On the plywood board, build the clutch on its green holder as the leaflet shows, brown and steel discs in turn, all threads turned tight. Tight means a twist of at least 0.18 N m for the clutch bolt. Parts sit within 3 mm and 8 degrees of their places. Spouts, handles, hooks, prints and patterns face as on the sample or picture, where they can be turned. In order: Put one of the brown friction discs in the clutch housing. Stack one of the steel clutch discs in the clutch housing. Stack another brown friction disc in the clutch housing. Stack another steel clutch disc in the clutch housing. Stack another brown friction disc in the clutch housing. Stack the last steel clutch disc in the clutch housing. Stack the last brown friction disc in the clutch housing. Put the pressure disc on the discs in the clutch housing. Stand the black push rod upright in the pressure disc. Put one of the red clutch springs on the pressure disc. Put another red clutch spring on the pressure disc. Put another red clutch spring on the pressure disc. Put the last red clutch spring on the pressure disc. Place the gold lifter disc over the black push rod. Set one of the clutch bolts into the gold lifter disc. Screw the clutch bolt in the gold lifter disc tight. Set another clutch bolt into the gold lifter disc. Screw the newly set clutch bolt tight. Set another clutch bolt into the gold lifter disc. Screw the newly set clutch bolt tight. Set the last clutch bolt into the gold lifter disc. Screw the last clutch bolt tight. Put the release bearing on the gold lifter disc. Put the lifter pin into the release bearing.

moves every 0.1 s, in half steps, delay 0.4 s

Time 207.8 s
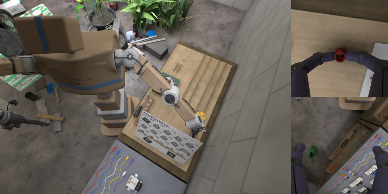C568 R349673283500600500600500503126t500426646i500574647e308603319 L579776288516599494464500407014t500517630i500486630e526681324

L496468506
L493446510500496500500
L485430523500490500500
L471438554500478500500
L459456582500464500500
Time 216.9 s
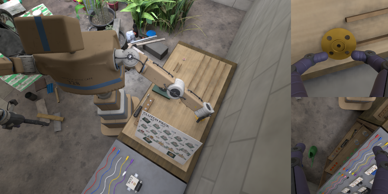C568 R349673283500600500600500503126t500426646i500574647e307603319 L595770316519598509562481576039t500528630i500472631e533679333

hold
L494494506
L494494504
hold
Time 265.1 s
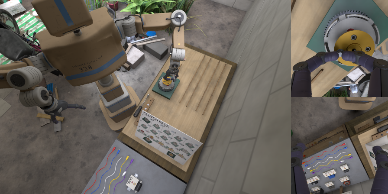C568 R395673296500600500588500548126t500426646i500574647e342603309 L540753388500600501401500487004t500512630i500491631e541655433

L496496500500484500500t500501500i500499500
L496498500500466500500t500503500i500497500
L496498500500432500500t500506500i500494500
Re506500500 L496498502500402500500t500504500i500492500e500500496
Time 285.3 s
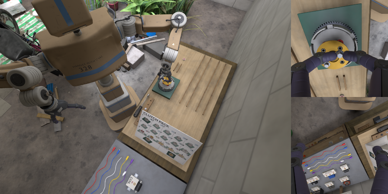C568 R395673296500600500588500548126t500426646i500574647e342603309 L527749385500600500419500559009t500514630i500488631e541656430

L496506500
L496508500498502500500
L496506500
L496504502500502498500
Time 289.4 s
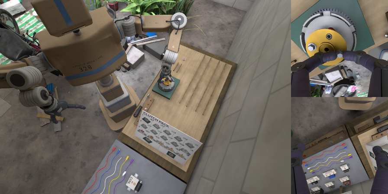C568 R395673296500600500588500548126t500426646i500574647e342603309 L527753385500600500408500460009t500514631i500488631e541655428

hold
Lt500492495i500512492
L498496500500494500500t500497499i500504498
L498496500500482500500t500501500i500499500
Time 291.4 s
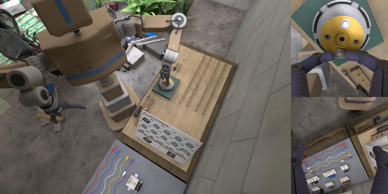C568 R395673296500600500588500548126t500426646i500574647e342603309 L527752385499600499544500410016t500517630i500484630e541657430

L498496500500382500500
L498498500500382500500e502498494
L498498500500384500500
L498496498500384500500
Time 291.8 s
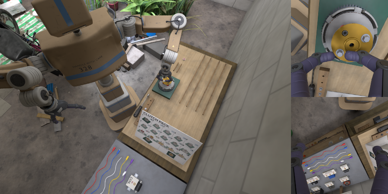C568 R395673296500600500588500548126t500426646i500574647e342603309 L526752385500600500599500484016t500517630i500484630e541658429

L498496500500380500500
L498496500500380500500
L498496500500380500500
L498498502500380500500e500500496
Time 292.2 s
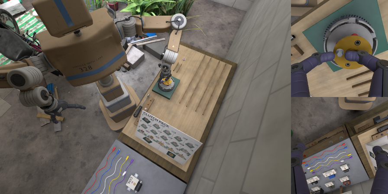C568 R395673296500600500588500548126t500426646i500574647e342604309 L527753384500600500584500554016t500517630i500484630e541658429

L498498502500390500500
L498496500500428500500
hold
hold
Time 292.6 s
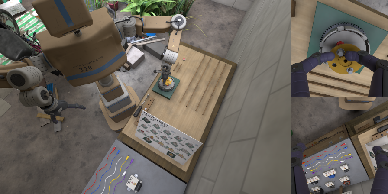C568 R395673296500600500588500548126t500426646i500574647e342604309 L527752384500600500504500600016t500517630i500484630e541659430

L498496500500500498500
hold
hold
L496498502
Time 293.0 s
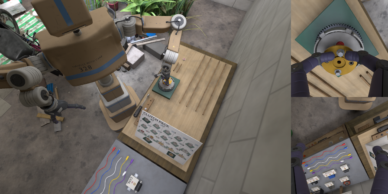C568 R395673296500600500588500548126t500426646i500574647e342603309 L527752384500600500462500593016t500517630i500484630e541659430

hold
Lt500495500i500505500
hold
Li500505500
Lt500499500i500505500
Lt500502500i500505500
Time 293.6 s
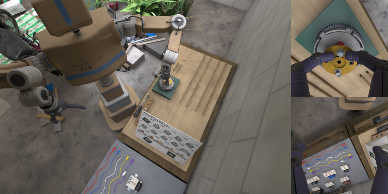C568 R395673296500600500588500548126t500426646i500574647e342603309 L527752384500600500462500593016t500517630i500484630e541659429

Li500505500
Lt500498498i500502498
Lt500496498i500504497
L496496502500526500500t500495498i500504497
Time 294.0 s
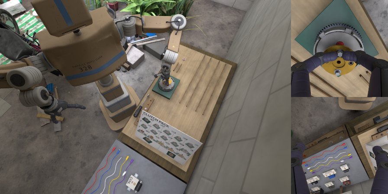C568 R395673296500600500588500548126t500426646i500574647e342603309 L527752384500600500462500593007t500513630i500489630e541659429

L496496502500572500500i500505498
L496498500500606500500i500506497
L496498502500618500500t500495498i500507496e500496492
L496498502500620500500i500508496
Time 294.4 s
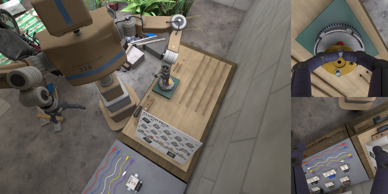C568 R395673296500600500588500548126t500426646i500574647e342603309 L527752384500600500464500593005t500513629i500492630e541659429

L498498502500624500500t500494497i500509495
L498498502500622500500i500510494
L498498502500622500500e502492494
L498498502500620500500t500493496i500512493
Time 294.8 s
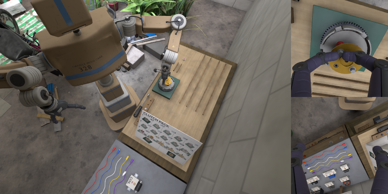C568 R395673296500600500588500548126t500426646i500574647e342603309 L527752384500600500526500597005t500512630i500491630e541659429

L498498502500622500500
L500498502500622500500t500492496i500514492
L500498502500622500500
L500498502500620500500t500491495i500515491
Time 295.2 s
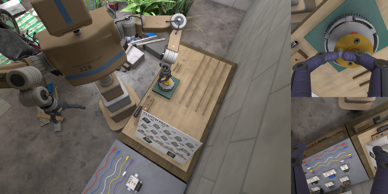C568 R395673296500600500588500548126t500426646i500574647e342603309 L526752385500600500595500532004t500512630i500491631e541658429

L500498502498620500500t500491494i500516489e500494498
L500498502498624500500
L500498500500622498500
L500498500500622498500
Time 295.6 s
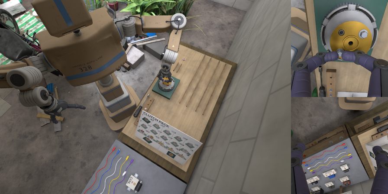C568 R395673296500600500588500548126t500426646i500574647e342603309 L526752385500600500586501448004t500512630i500491631e541658429

L500498500500620500500e502492492
L500498500500622500500
L500498500500622500500
L500498498498622500500
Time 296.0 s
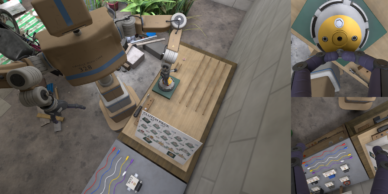C568 R395673296500600500588500548126t500426646i500574647e342603309 L527752385500600500525500403004t500512630i500491631e541657429

L500498498500622500500
L500498498500620500500e499494490
L500498498500624500500
L498498498500594500500
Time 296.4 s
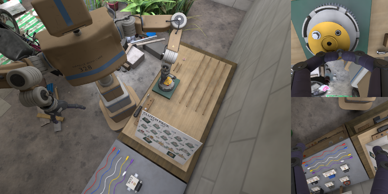C568 R395673296500600500588500548126t500426646i500574647e342603309 L527752385500600501433500425004t500512630i500491631e541656428

L498498498500550500500
hold
hold
hold
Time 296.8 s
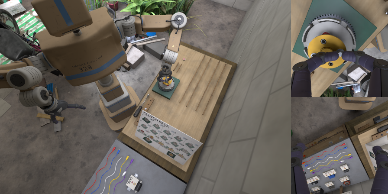C568 R395673296500600500588500548126t500426646i500574647e342603309 L527752385500600501400500501004t500512630i500491631e541655428

L498498500498496500500t500495497i500508495
L498498500498492500500t500501500i500501500
L498498500500482500500t500502500i500498500
L498498500500468500500t500504500i500495500
L496498500500434500500t500506500i500492500
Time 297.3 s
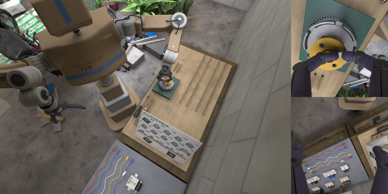C568 R395673296500600500588500548126t500426646i500574647e342603309 L527752385500600501401500514004t500512630i500491631e541655428

Re502500500 L496496502500402500500e500498496
L496496504500386500500t500501500
L496496502500380500500i500499500
L496498502500380500500
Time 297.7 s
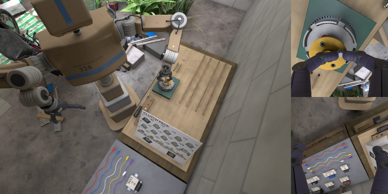C568 R395673296500600500588500548126t500426646i500574647e342603309 L527752385500600500400500502008t500514630i500490631e541655428

L496498502502380500500t500499500
L496498502502380500500e502500496
L496496500500382500500
L496496500500382498500
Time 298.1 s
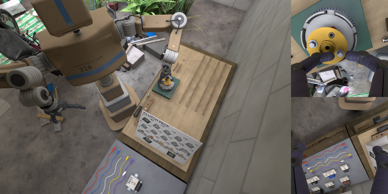C568 R395673296500600500588500548126t500426646i500574647e342603309 L527752385499600500426499432017t500517630i500484631e541656429

L496496502500380500500
L496496500500384500500
L496498500500384500500e502498492
L496498500502380500500
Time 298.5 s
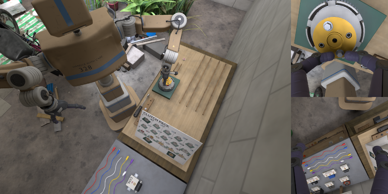C568 R395673296500600500588500548126t500426646i500574647e342603309 L527753385499600500502500400016t500517630i500484631e541656429

L498496498500380500500
L498496500500382500500
L498496500500380500500
L498496500500380500500
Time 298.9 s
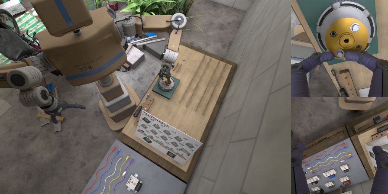C568 R395673296500600500588500548126t500426646i500574647e342603309 L527752385499600500569500428016t500517630i500484631e541657430

L496498500500382500500
L498498500500380500500e499500490
L498498500502382500500
L498496498500382500500
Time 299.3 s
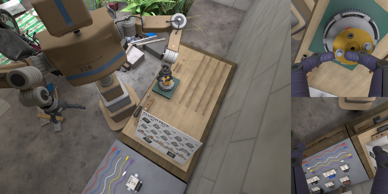C568 R395673296500600500588500548126t500426646i500574647e342603309 L527752385500600500599500515016t500517630i500484631e541658430

L498496500500382500500
L498496502500382500500
L498496502500390500500e500502494
L498498502500428500500
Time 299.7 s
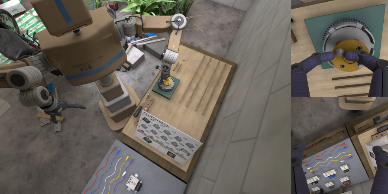C568 R395673296500600500588500548126t500426646i500574647e342603309 L527753384500600500562500578016t500517630i500484631e541658429

hold
hold
hold
hold
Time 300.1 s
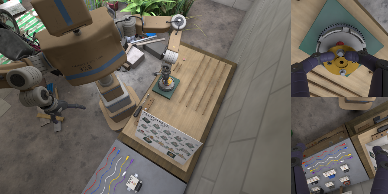C568 R395673296500600500588500548126t500426646i500574647e342603309 L527753384500600500474500596016t500517630i500484631e541660430

L496496500
L494496500
hold
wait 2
Lt500495500i500505500
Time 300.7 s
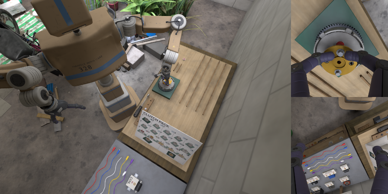C568 R395673296500600500588500548126t500426646i500574647e342603309 L527753384500600500462500593016t500517630i500484631e541660430

hold
Li500505500
Lt500499500i500505500
Lt500502500i500505500
Li500505500
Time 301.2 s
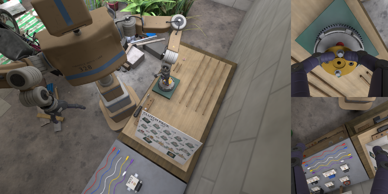C568 R395673296500600500588500548126t500426646i500574647e342603309 L527753384500600500463500593014t500516630i500485631e541660430

Lt500499499i500503498
Lt500496498i500504497
L496498502500524498500t500495498i500505496
L496498502500572498500i500505497
